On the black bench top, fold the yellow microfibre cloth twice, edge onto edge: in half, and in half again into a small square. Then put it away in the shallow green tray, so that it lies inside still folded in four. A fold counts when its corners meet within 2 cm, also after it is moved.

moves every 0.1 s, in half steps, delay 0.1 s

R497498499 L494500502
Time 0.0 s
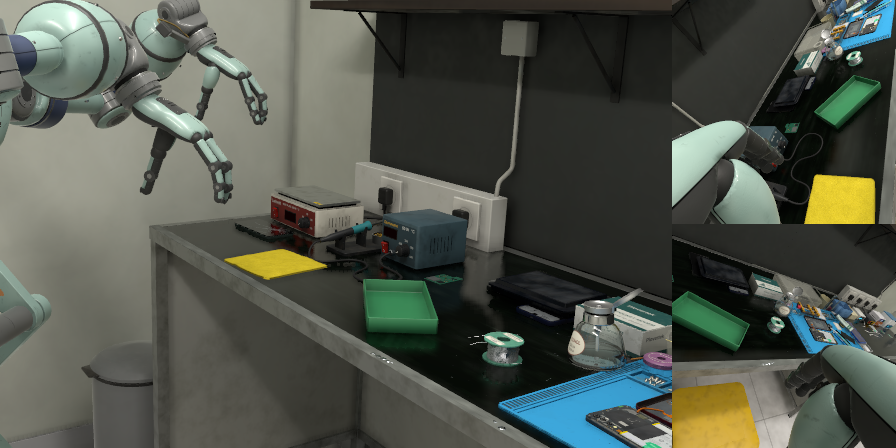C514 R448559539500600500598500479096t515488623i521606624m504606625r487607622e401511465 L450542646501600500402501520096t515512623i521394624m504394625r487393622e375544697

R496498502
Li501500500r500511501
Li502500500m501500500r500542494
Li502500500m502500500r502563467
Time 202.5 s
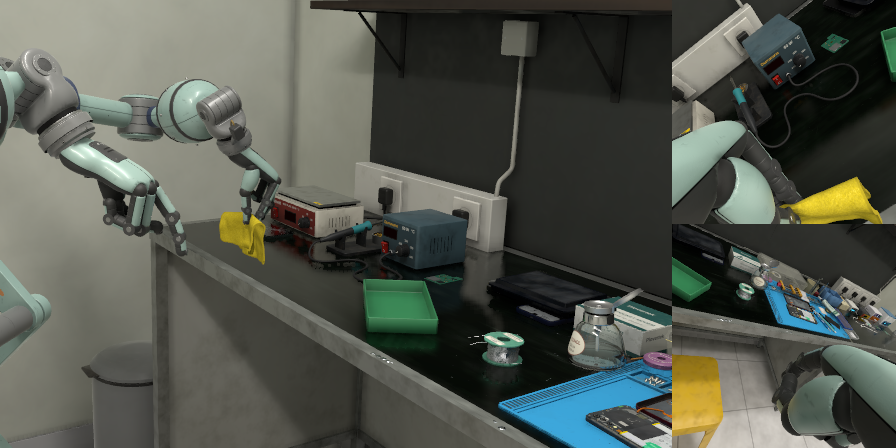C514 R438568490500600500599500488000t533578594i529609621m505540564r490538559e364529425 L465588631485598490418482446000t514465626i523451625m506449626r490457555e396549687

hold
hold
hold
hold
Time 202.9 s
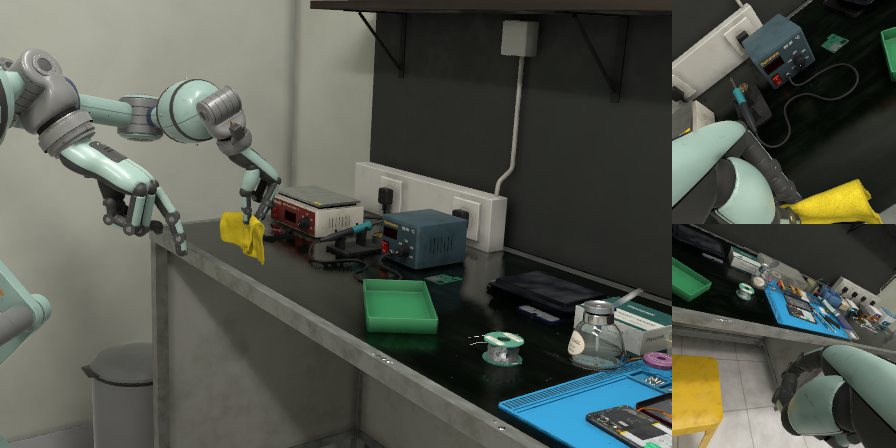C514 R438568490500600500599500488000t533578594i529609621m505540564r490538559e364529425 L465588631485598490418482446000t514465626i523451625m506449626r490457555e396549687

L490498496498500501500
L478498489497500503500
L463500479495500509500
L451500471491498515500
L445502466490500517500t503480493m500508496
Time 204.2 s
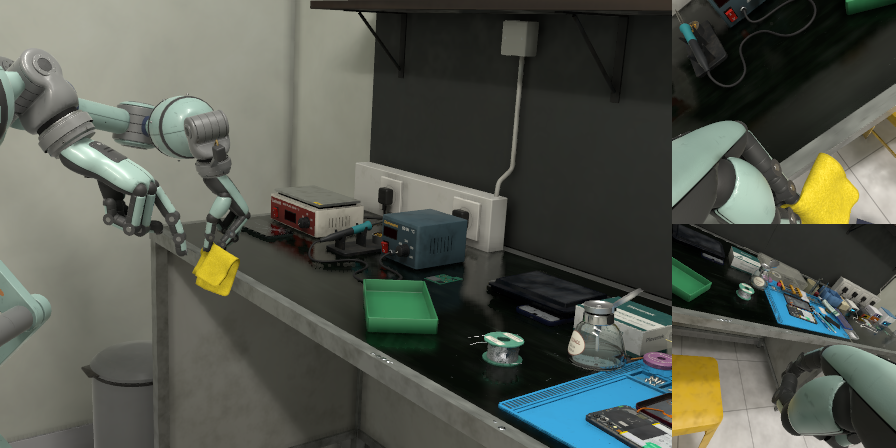C514 R438568490500600500599500488000t533578594i529609621m505540564r490538559e364529425 L448603621464590477424457451000t514465626i523451625m507449626r490457555e394554687

L522520517
L528508521
L529502523
L531498524
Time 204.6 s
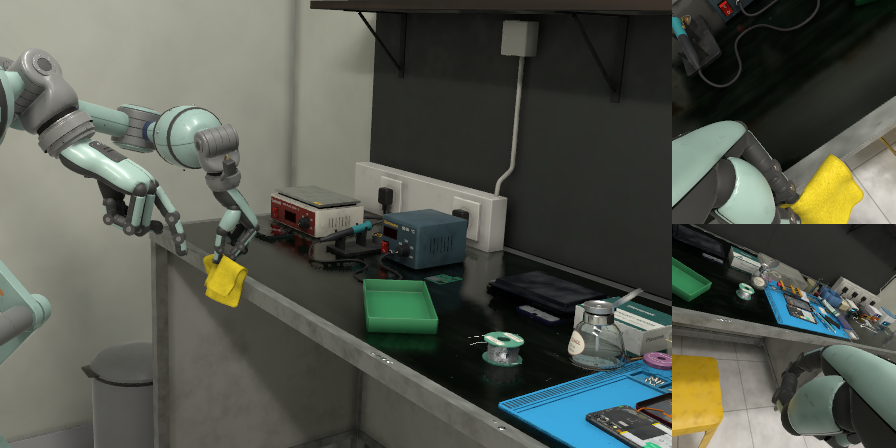C514 R438568490500600500599500488000t533578594i529609621m505540564r490538559e364529425 L454607624464590477424457450000t514465626i523451625m507449626r490457555e394555686

L531498524
L533500523
L533500523
L531498524
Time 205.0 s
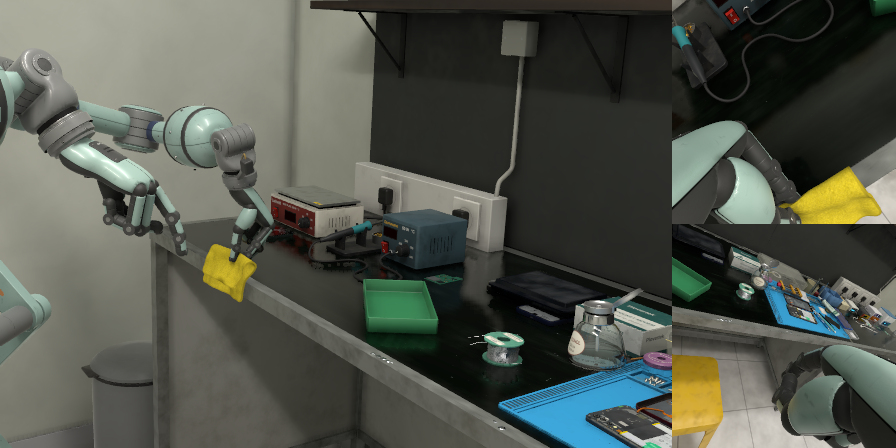C514 R438568490500600500599500488000t533578594i529609621m505540564r490538559e364529425 L461607629464590477424457450000t514465626i523451625m507449626r490457555e396556685

L531498524
L531498524
L531500524
L533500523
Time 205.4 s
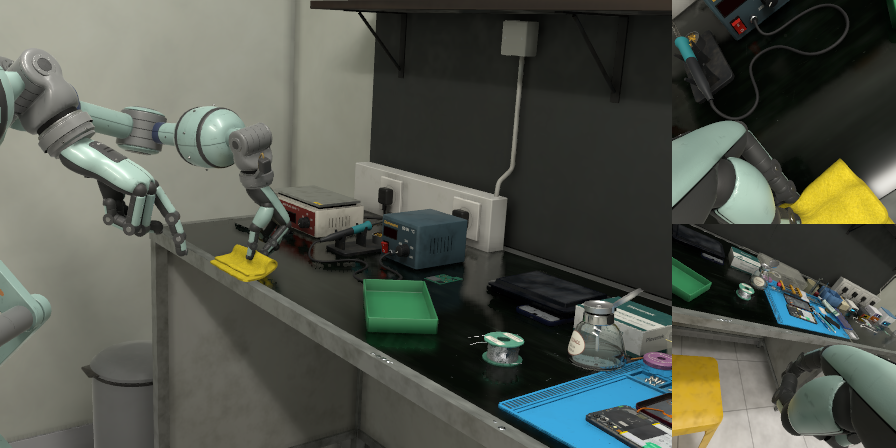C514 R438568490500600500599500488000t533578594i529609621m505540564r490538559e364529425 L468607634464591477424457450000t514465626i523451625m507449626r490457555e398556684

L533498523
L531498522
L525498520
L520498516
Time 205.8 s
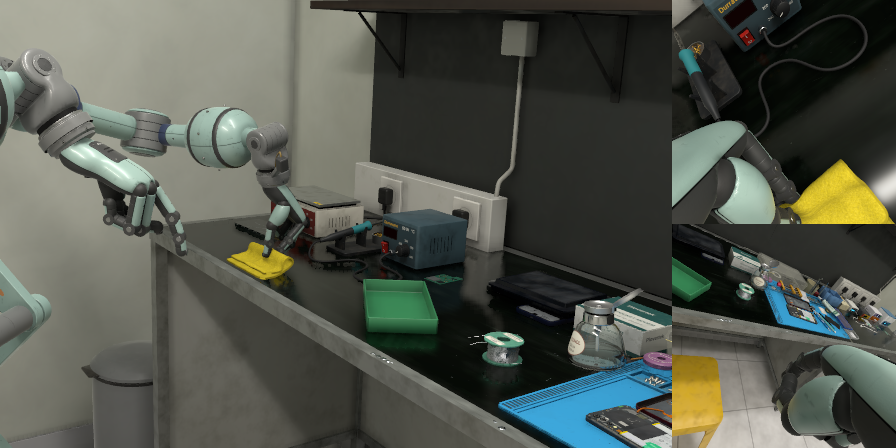C514 R438568490500600500599500488000t533578594i529609621m505540564r490538559e364529425 L475607639464590477424457450000t514465626i523451625m507449626r490457555e400557681

L514498512
hold
hold
hold
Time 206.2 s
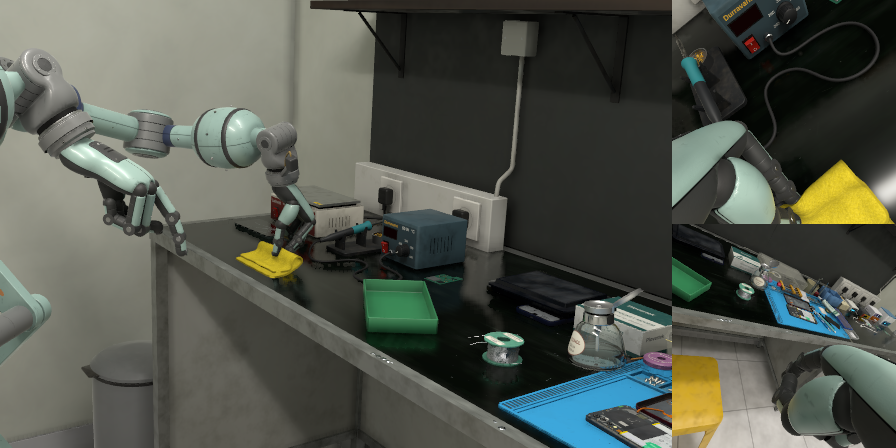C514 R438568490500600500599500488000t533578594i529609621m505540564r490538559e364529425 L478607640465591477424458450000t514465626i523451625m507449626r490457555e401557681

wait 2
Lt502485495i499504498m499504497r500500502
Lt502499498i501490501m500491499r500501505
Lt501512499i501478501m500480500r500502508
Lt501516499i500476500m500479500r500501505
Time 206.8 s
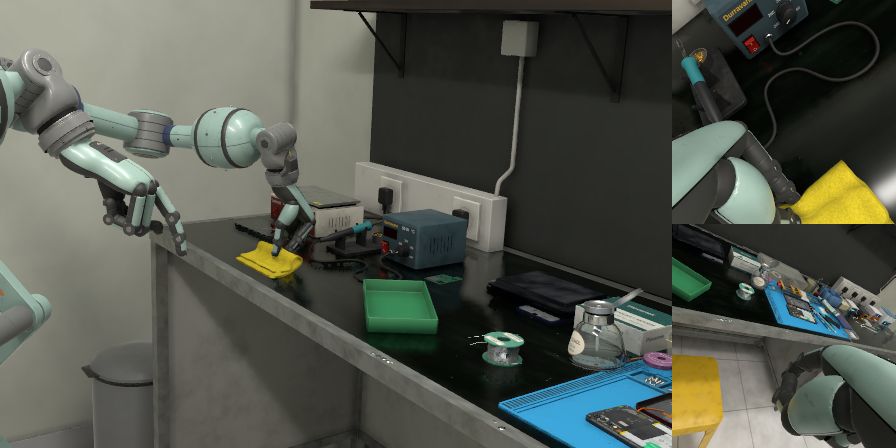C514 R438568490500600500599500488000t533578594i529609621m505540564r490538559e364529425 L478607640465591477424458450004t515465624i524447626m506444625r490458559e401557681

Lt500515500i499482499m500484500r500501505
Lt500507500i500492499m500493500r500501504
Lm500498500r500501503
Li501500500
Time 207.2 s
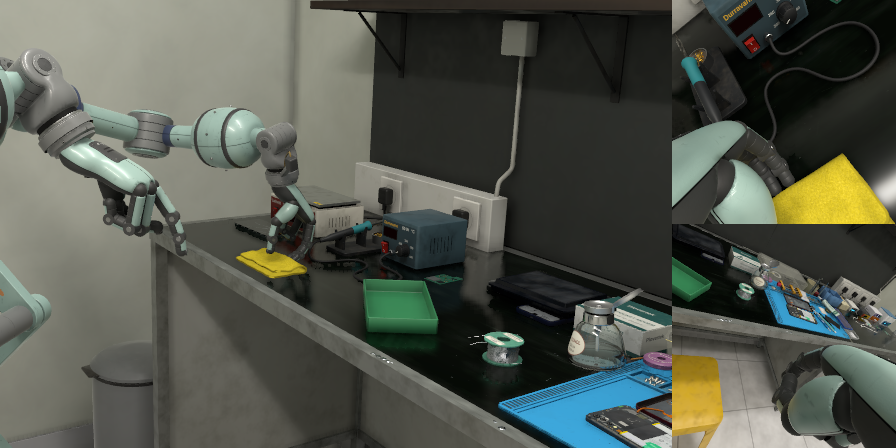C514 R438568490500600500599500488000t533578594i529609621m505540564r490538559e364529425 L478607640465591477424458450041t515481624i524425625m507425625r490460566e401557681

Li500501500
hold
hold
L498496501
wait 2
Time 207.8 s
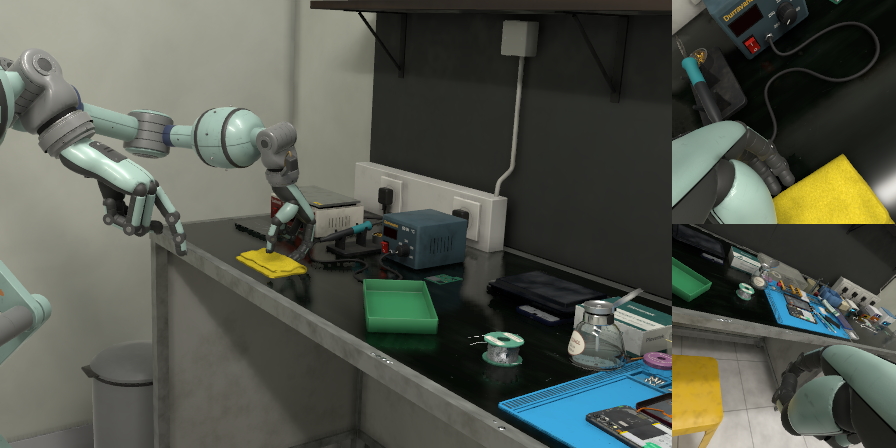C514 R438568490500600500599500488000t533578594i529609621m505540564r490538559e364529425 L478606640465591477424458450041t515481624i524426625m507425625r490460566e401557681

L499496503
L502494506
L507490506
L509484507501504497500
L507476506505510491500
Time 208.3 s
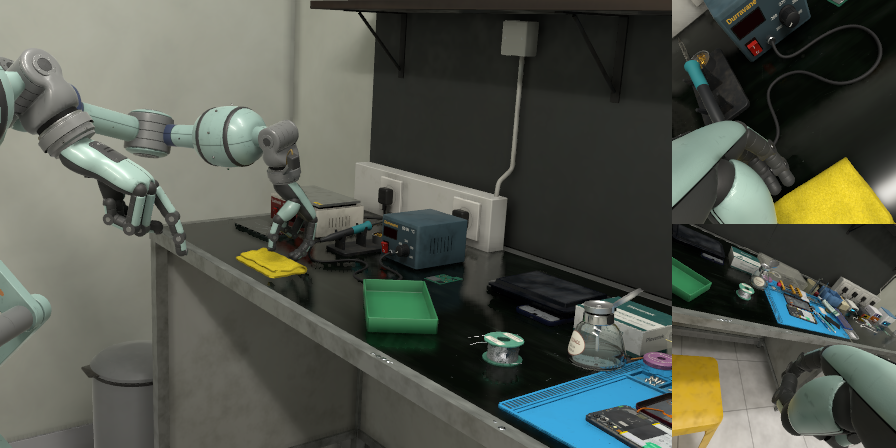C514 R438568490500600500599500488000t533578594i529609621m505540564r490538559e364529425 L480605641465591477424458451041t515481624i524426625m507425625r490460566e402556680

L502468504507516486500
L496466500506522484500
L490468498506526482500
L486478497504530483500
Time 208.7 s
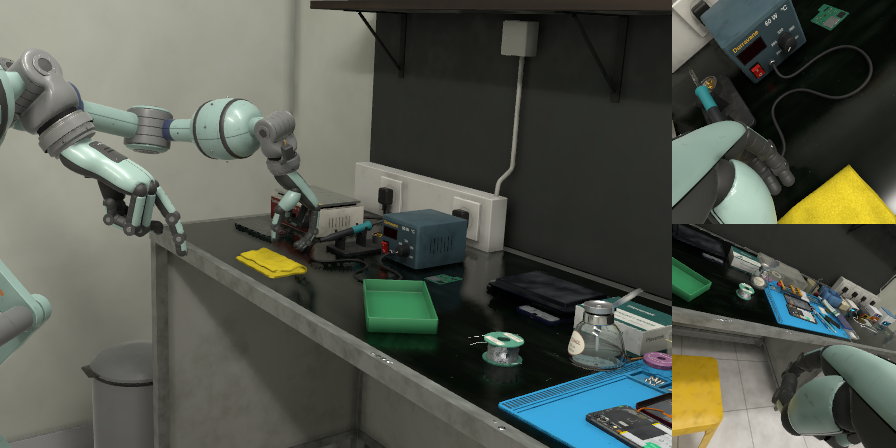C514 R438568490500600500599500488000t533578594i529609621m505540564r490538559e364529425 L481599642471595486414468459041t515481624i524426625m507425625r490460566e399553683

L485486500502534488500
L487492501498536490500
L487496501496536491500e492492508
L486498504497536493500
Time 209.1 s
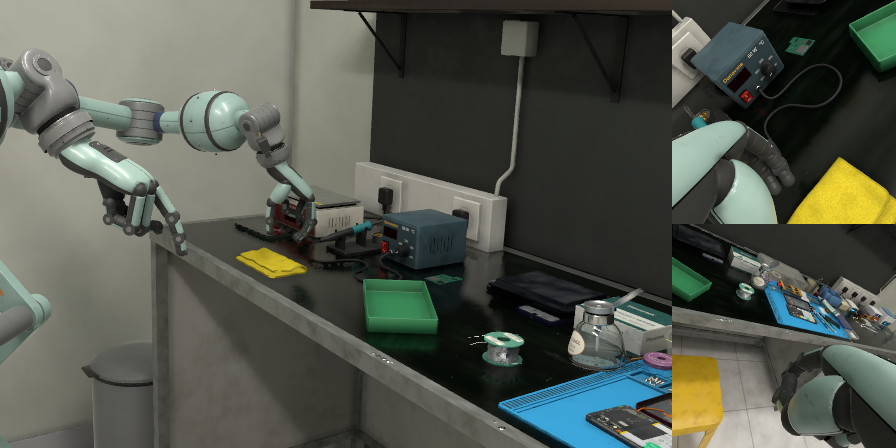C514 R438568490500600500599500488000t533578594i529609621m505540564r490538559e364529425 L479597642477597493405476482041t515481624i524426625m507425625r490460566e394550688

L486498504497536493500
L484498502497534493500
L484498502497536493500
L486498504497536493500
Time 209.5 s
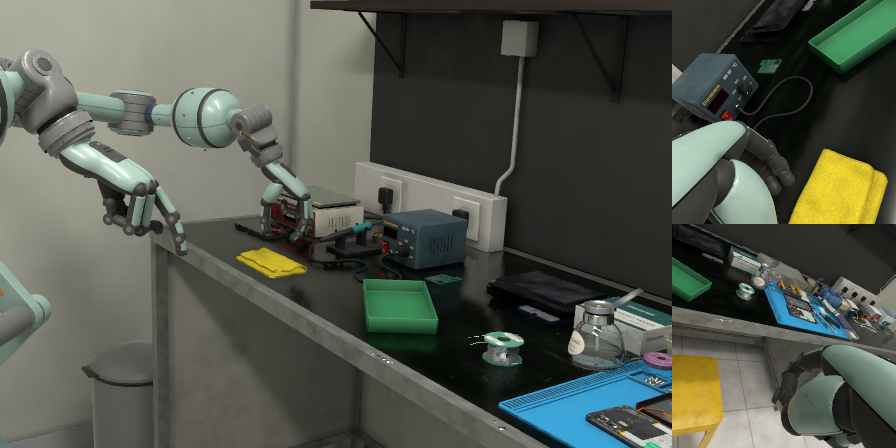C514 R438568490500600500599500488000t533578594i529609621m505540564r490538559e364529425 L476597642481598497402481508041t515481624i524426625m507425625r490460566e388546692

L486498504497536493500
L486498502497536493500
L486498502496536491500
L486498504497536493500
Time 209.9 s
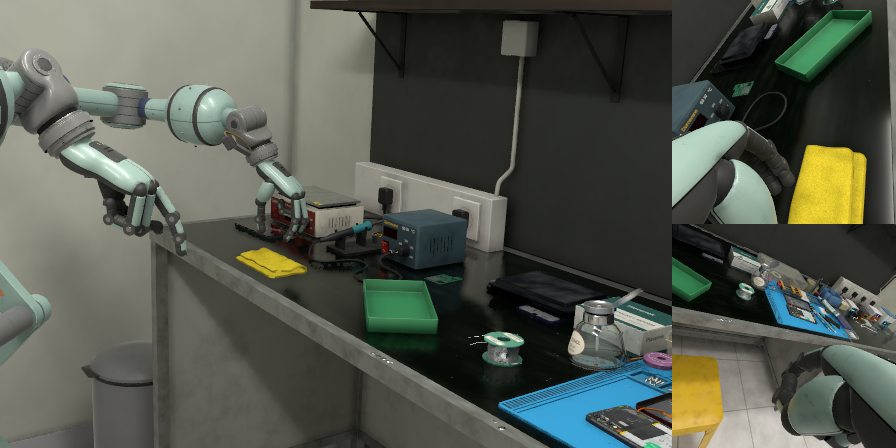C514 R438568490500600500599500488000t533578594i529609621m505540564r490538559e364529425 L474597643486599500407487534041t515481624i524426625m507425625r490460566e384543694

L484498504497536493500
L484498504497536493500
L484500504497536493500
L486498502497536493500
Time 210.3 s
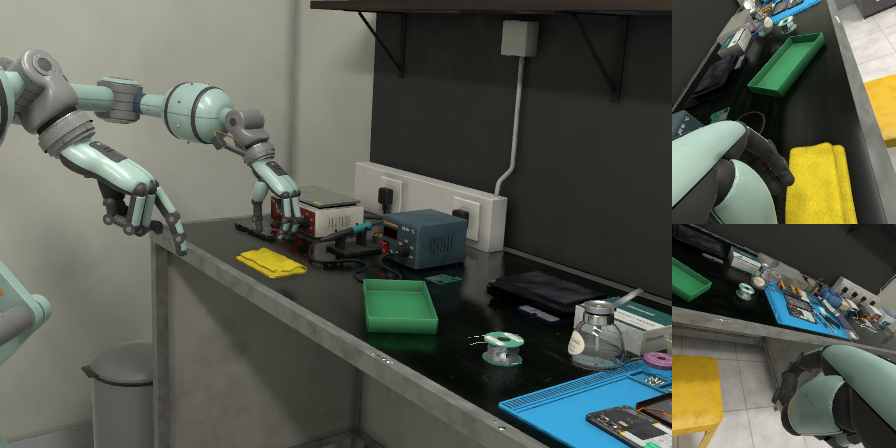C514 R438568490500600500599500488000t533578594i529609621m505540564r490538559e364529425 L472596643492600501418493557041t515481624i524426625m507425625r490460566e382541695

L486498502497536493500
L484498504497536493500
L484498504497534493500
L486498504498526494500
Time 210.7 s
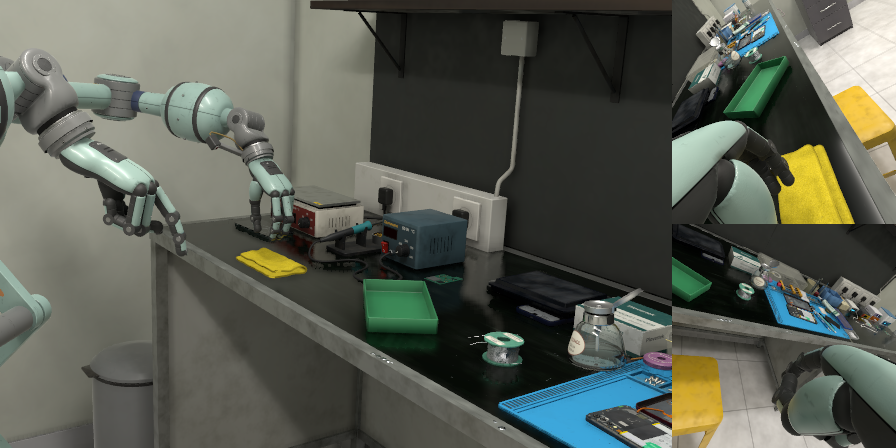C514 R438568490500600500599500488000t533578594i529609621m505540564r490538559e364529425 L469596643497600501436498576041t515481624i524426625m507425625r490460566e380540696

L490500502498518496500
L494500500499510498500
hold
L496498502
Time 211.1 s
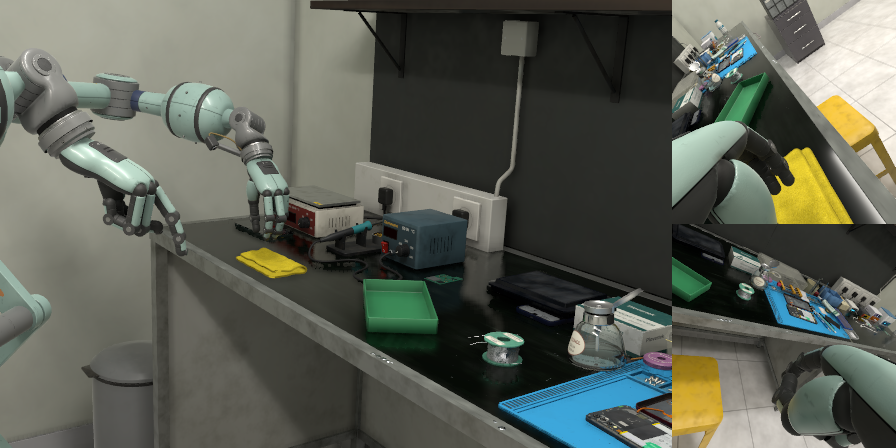C514 R438568490500600500599500488000t533578594i529609621m505540564r490538559e364529425 L468597643500600500445500583041t515481624i524426625m507425625r490460566e380540696

hold
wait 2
L499504498
L500510496499502498500
L503520492
